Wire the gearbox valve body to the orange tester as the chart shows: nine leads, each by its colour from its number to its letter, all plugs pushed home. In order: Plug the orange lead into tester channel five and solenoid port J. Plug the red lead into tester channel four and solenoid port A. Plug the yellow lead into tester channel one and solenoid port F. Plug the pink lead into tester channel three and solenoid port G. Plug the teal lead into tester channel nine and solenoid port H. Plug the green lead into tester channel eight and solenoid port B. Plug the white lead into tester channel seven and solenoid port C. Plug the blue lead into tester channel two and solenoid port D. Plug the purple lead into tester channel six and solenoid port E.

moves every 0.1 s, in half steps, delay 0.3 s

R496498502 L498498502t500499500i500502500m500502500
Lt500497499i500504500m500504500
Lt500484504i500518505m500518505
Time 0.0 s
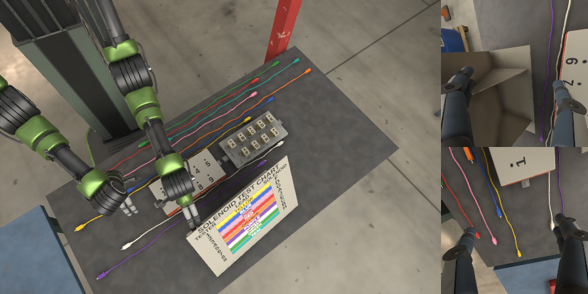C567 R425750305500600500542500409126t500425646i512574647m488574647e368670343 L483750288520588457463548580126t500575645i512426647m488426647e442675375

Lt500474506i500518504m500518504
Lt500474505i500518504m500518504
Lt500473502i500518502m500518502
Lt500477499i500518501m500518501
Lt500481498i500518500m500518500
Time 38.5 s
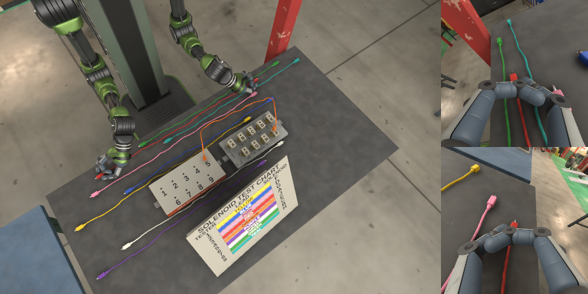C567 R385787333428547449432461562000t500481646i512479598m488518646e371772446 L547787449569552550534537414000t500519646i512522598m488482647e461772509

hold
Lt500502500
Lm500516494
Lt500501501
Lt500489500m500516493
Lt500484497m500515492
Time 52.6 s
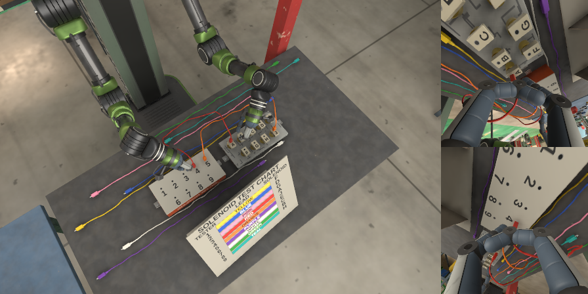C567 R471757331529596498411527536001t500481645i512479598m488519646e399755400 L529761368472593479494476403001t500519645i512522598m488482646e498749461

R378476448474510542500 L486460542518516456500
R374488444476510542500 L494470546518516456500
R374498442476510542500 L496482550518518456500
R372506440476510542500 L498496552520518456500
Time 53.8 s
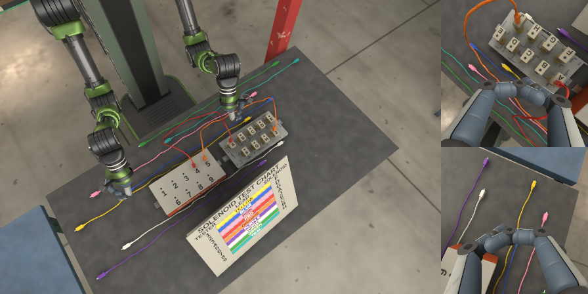C567 R412753303462584461414484549001t500481645i512479598m488518646e392755397 L528754389541591506466522409001t500519645i512522598m488482646e484754461

R400586452476506542500 L498572528520518456500
R414594458478506540500 L498574522518518458500
R432598468480504538500 L496570516516518462500
R452586478484502530500 L496560512514514468500
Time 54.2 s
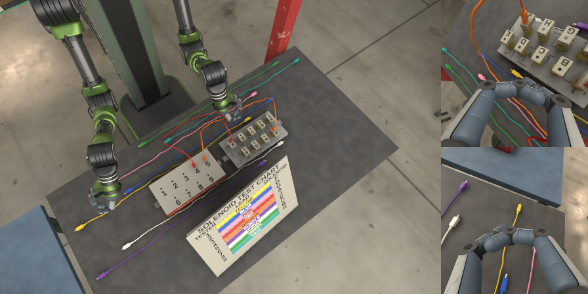C567 R394763293443569455422472555001t500481645i512479598m488518646e387758400 L528764394563577510465540415001t500519645i512522598m488482646e475761470

R470568486488500522500 L498544508510510476500
R484544494492500514500 L498528506506506484500
hold
R498510502
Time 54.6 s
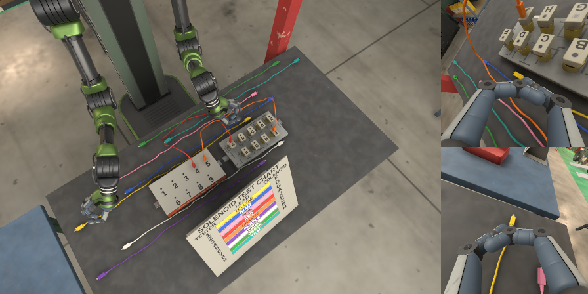C567 R383777287430551450430463561001t500481645i512479598m488518646e384761405 L528775396578562511467554423001t500519645i512522598m488482646e469766479

R500502502
hold
hold
L510504502
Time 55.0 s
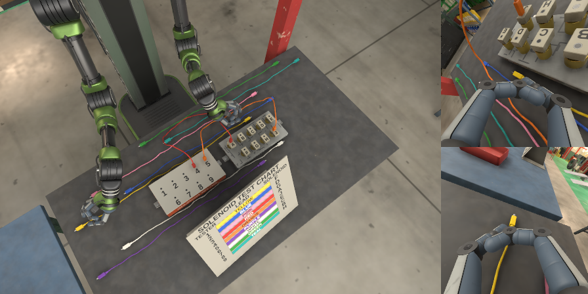C567 R381781287428547449432461562001t500481645i512479598m488518646e383762407 L528777397581558510469557424001t500519645i512522598m488482646e468767482

L524510504
L542518506
L552524508
L550528508
L540530506
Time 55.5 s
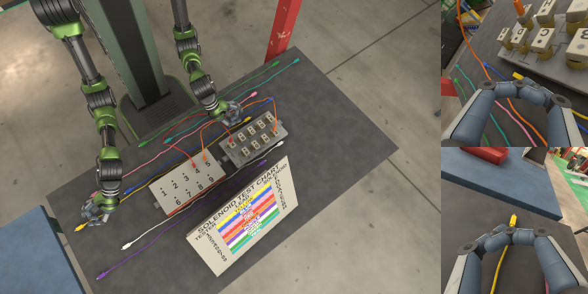C567 R381781286428547449431461562001t500481645i512479598m488518646e383762407 L530778397581558510468557424001t500519645i512522598m488482646e468767482

L526528506
L514526508498502500500
L500520514
L490512520
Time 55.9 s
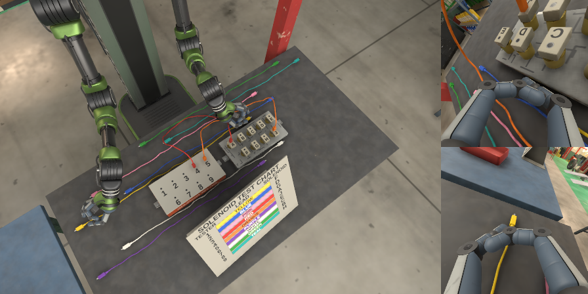C567 R381781286428547449431461562001t500481645i512479598m488518646e383762407 L537783398581558510469557424001t500519645i512522598m488482646e470767483

L482506530
L474502538
L472500544
L470498544
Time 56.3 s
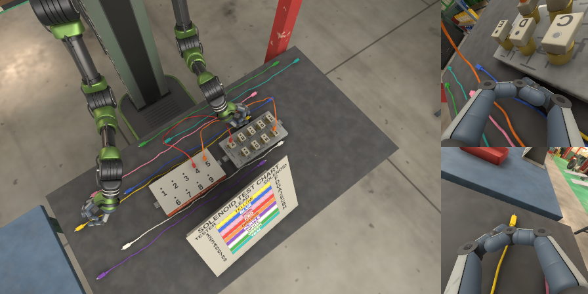C567 R381781286428547449431461562001t500481645i512479598m488518646e383762407 L537786399581558509468557424001t500519645i512522598m488482646e469768485

L476488536
L484478524500498500500
L488474510498488498500
L490478498496478494500
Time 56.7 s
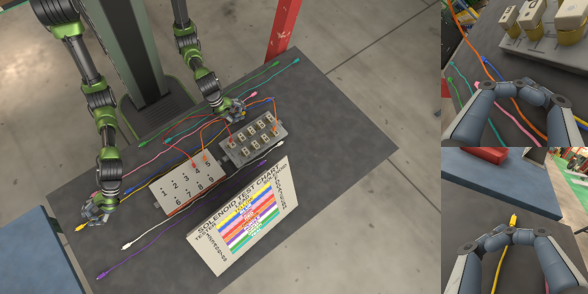C567 R381781287428547449431461562001t500481645i512479598m488518646e383762407 L533786406581558509468557424001t500519646i512522598m488482646e467769491

L488484488492466490500
L486492484490458488500
L484494484488454486500
L484496484488452486500
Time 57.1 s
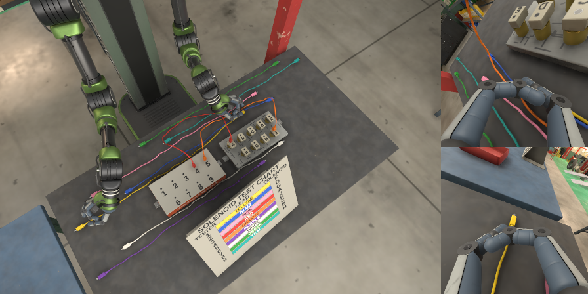C567 R381781287428547449431461562001t500481645i512479598m488518646e383762407 L531782407581557514474556422001t500519646i512522598m488482646e466770492

L484496484488452486500
L484496482488452486500
L484498482488452486500
L484496482488452486500
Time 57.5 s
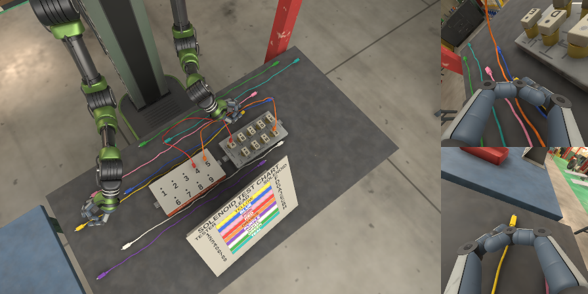C567 R381781286428547449431461562001t500481645i512479598m488518646e383762407 L529782405579552531498552415001t500519646i512522598m488482646e466768485

L484496484488452486500
L486496484488454486500
L488496488490460488500
L490498490492468490500
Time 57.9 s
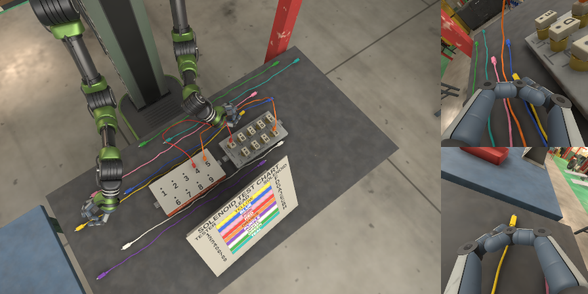C567 R381781286428547449431461562001t500481645i512479598m488518646e383762407 L526781402573549548525546415001t500519646i512522598m488482646e466765475

hold
L496498498498490496500
hold
hold
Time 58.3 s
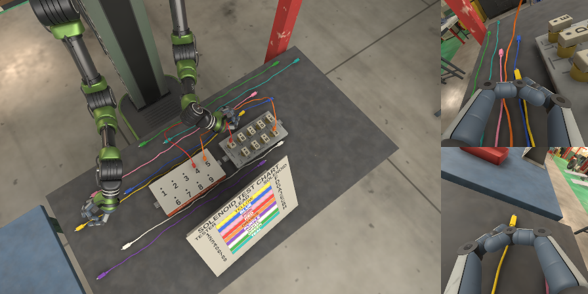C567 R381781286428547449431461561001t500481645i512479598m488518646e383762407 L524781400564547560546540420001t500519646i512522598m488482646e467760466

hold
R496502500 L506502506500502500500
R490506496 L510508510500506500500
R480512488 L520516516500510500500
R472518482 L526524520498514502500
